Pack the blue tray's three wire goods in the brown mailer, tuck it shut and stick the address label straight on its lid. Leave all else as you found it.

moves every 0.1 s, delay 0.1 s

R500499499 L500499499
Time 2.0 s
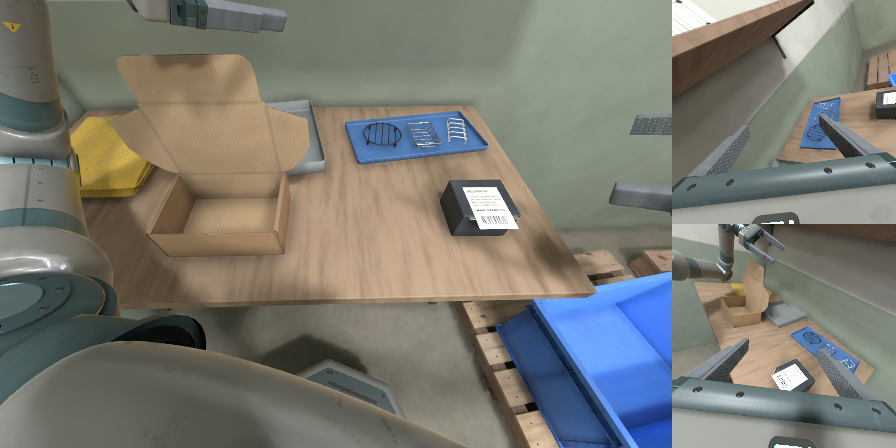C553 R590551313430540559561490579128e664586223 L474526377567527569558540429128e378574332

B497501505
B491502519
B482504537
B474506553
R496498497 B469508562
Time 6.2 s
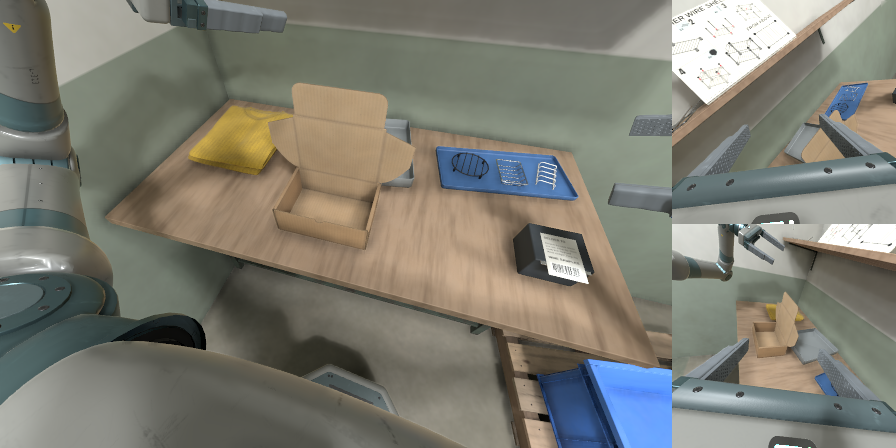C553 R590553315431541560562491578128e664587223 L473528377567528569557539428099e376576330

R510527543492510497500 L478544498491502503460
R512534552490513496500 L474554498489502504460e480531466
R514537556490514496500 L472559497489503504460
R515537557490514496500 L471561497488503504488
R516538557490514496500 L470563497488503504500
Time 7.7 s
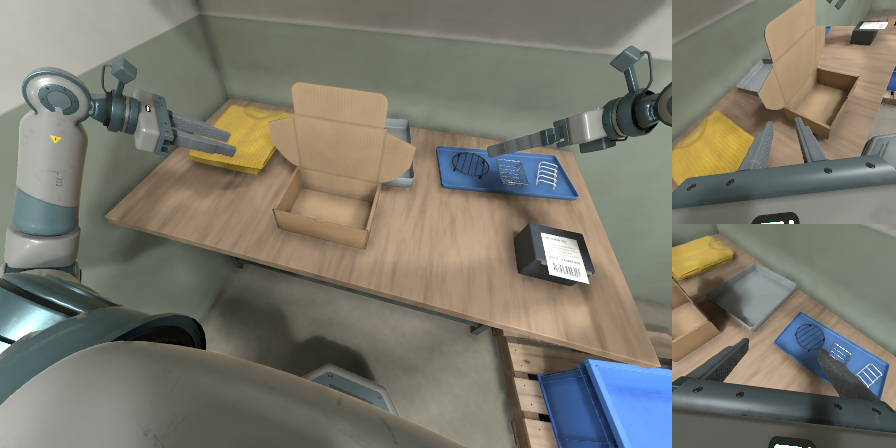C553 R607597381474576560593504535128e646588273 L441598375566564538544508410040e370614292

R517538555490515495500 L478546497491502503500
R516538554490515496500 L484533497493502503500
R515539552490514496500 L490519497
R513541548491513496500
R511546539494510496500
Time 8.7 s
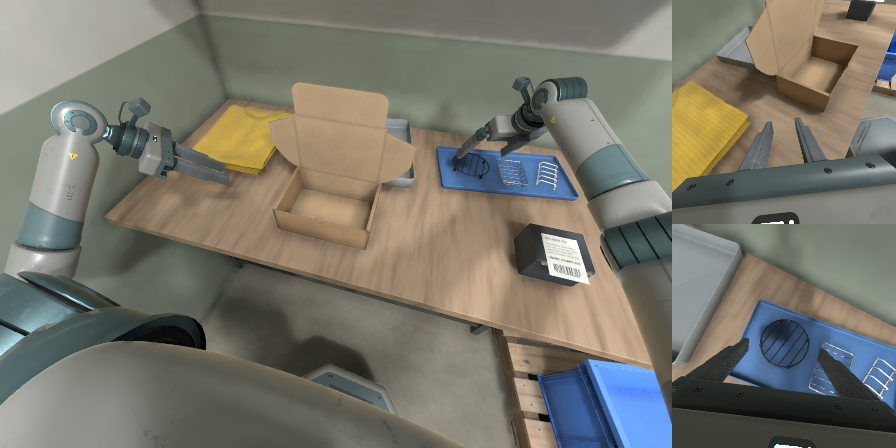C553 R615631414496589546600500508128e621585298 L433615374564571529541500409040e370616287

hold
hold
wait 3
R501499498
R501498497 L501498498
L501497497
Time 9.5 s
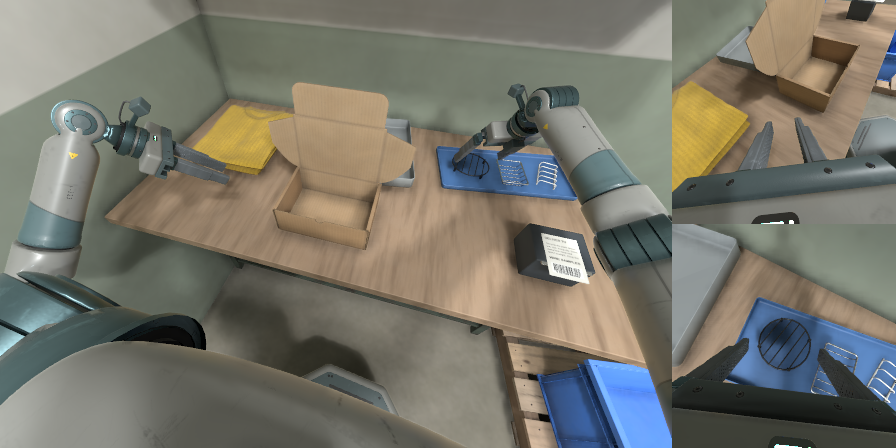C553 R615633415497588547600500508128e621585298 L433615374564571529541500409040e370615287

hold
hold
hold
hold
R501504500
R502509502
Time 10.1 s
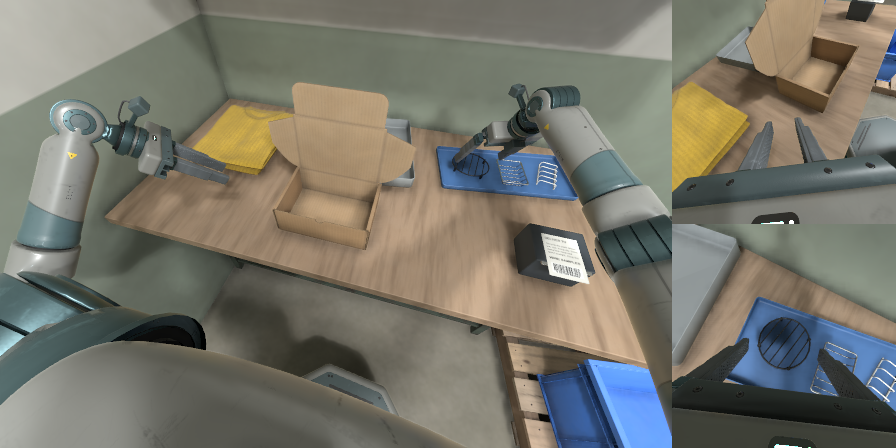C553 R615633414497588547600500508128e621585298 L433614373564571529541500409040e369615287

R502517505
R502522508
R502524509
R501522509
R501517507
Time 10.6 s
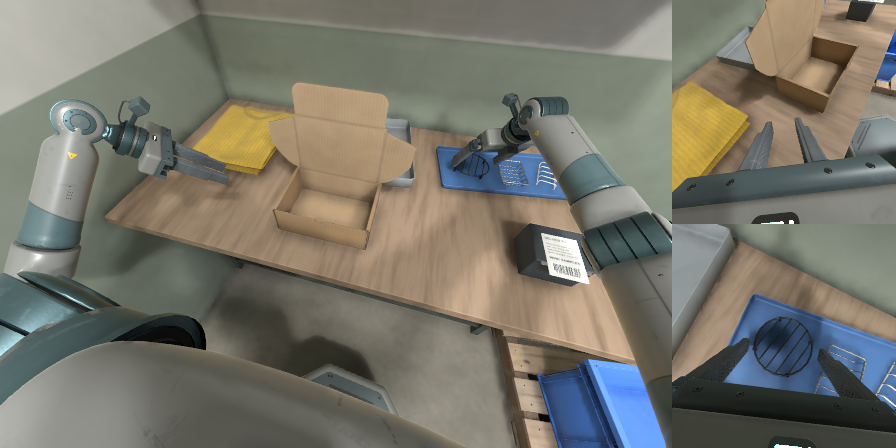C553 R616642418496588546600500508128e616587301 L433614373564571529541500409040e369615287

R500512505
hold
hold
hold
hold
R501499498500500500492
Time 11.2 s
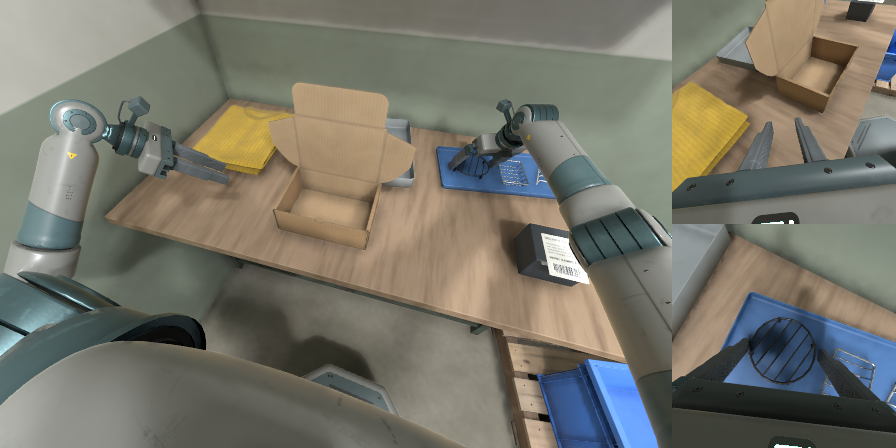C553 R615645419497588547600500508128e614587302 L433614373564571529541500409040e369615287

hold
R501499498500500500492
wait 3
R500498499500500500492
hold
hold
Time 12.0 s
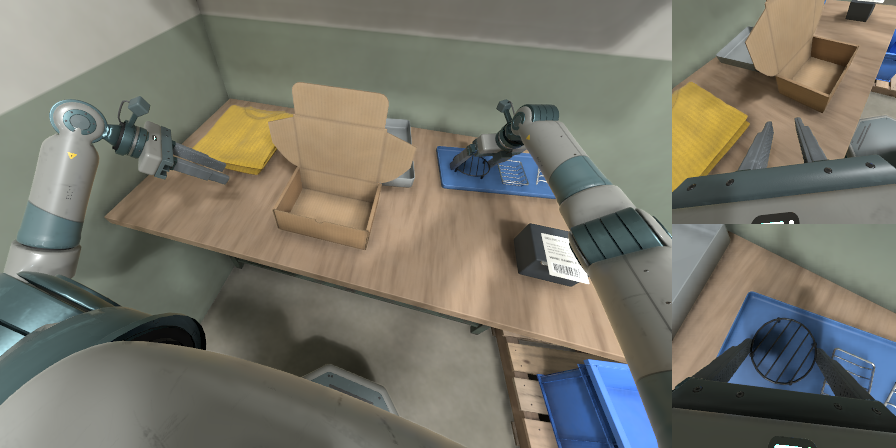C553 R616645419497588546600500508118e614586303 L433614373564571529541500409040e369615287

R500499498
hold
hold
R500493498
R500487498
R499475497
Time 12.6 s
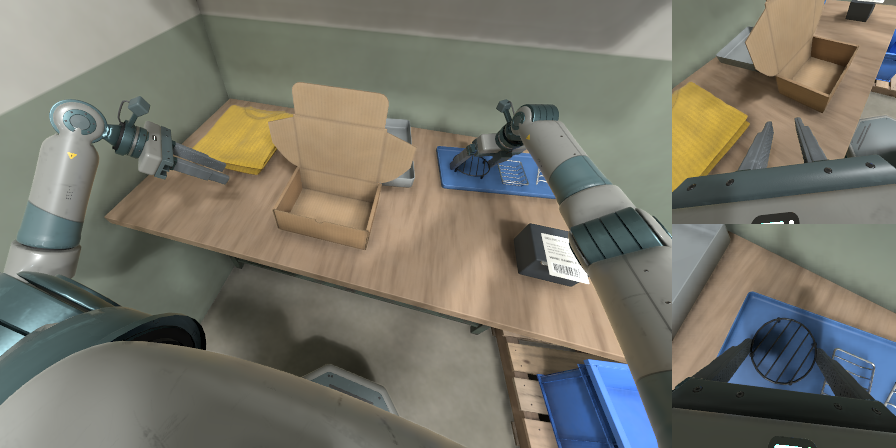C553 R615644419497588546600500508118e614586302 L433614373564571529541500409040e369615287

R497466494e506493499
R493455488
R488449483
R483448475500499501500
R478454468
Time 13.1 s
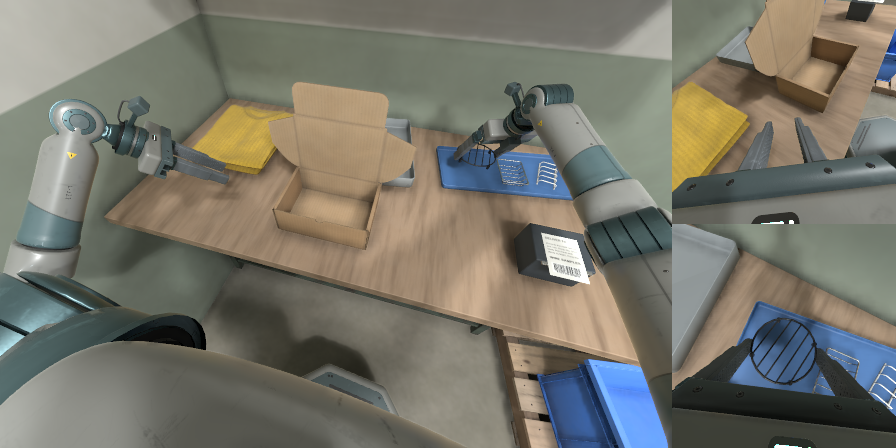C553 R612627415497588547600499508118e620583299 L433614373564571529541500409040e369615287

R472466460
R466479453500499500500
R462490448
R460496444e514523477
R459499443499498501500e510523479
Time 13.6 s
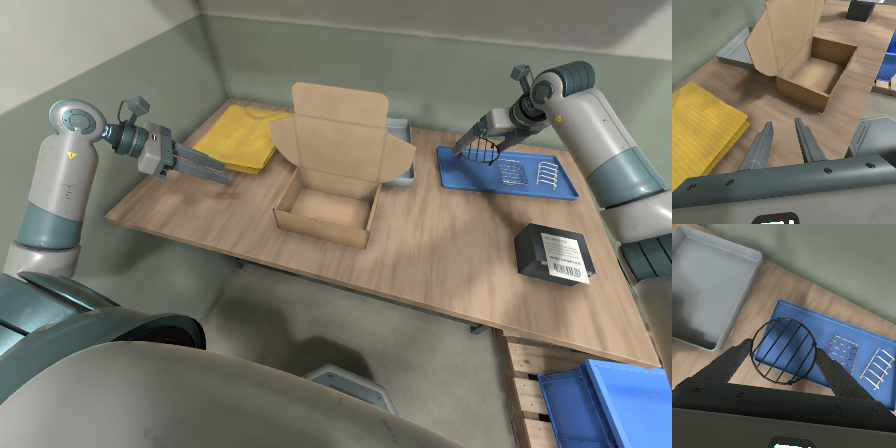C553 R599617397497588548600499509118e630588290 L433614373564571529541500409040e369615287

R458500442
R459501443
R458501443
R457500442
R456500442499499501500
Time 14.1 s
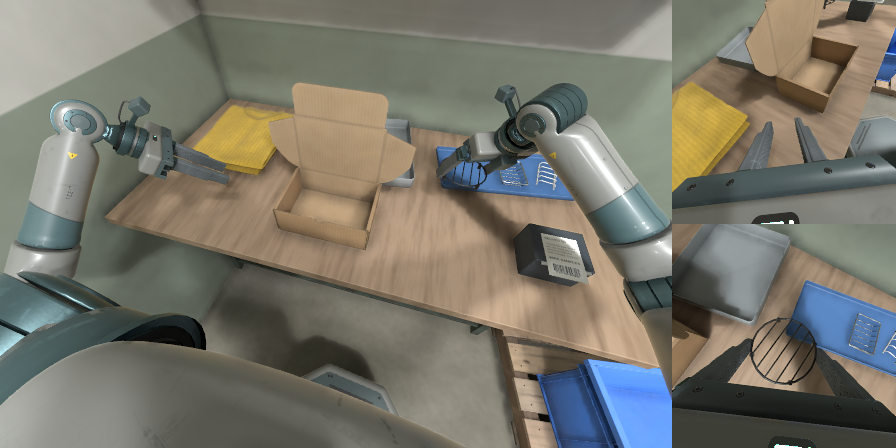C553 R584618376496588547599499510118e633597283 L433614373564571529541500409040e370615287

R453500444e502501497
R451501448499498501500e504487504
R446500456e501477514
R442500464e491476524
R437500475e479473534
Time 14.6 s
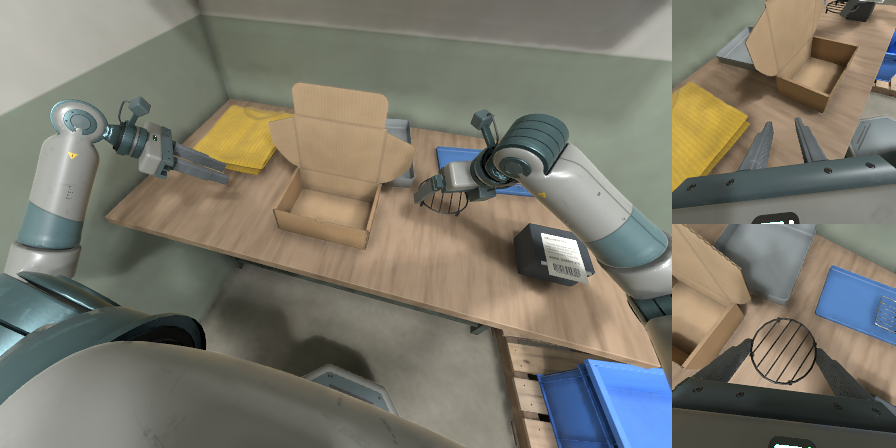C553 R564617355495588548599500511118e633593285 L433614374564571529541500409040e369615288

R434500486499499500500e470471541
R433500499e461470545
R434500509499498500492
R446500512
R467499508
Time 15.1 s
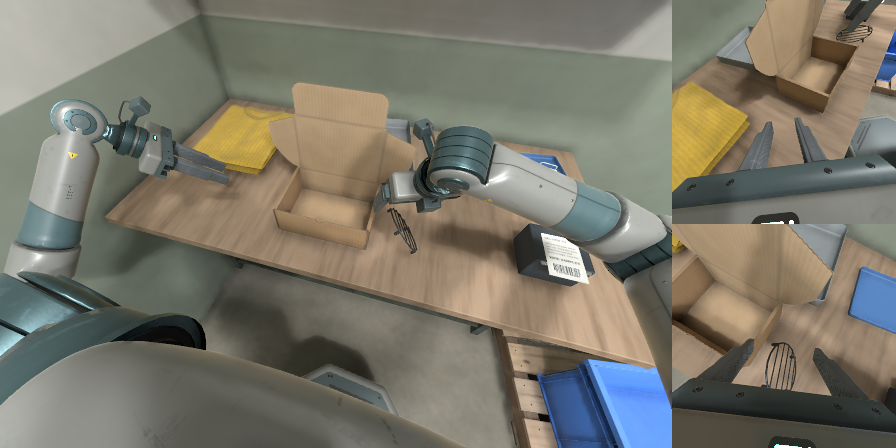C553 R537618352495588546599499513102e617583302 L433614374564571529541500409040e370615288

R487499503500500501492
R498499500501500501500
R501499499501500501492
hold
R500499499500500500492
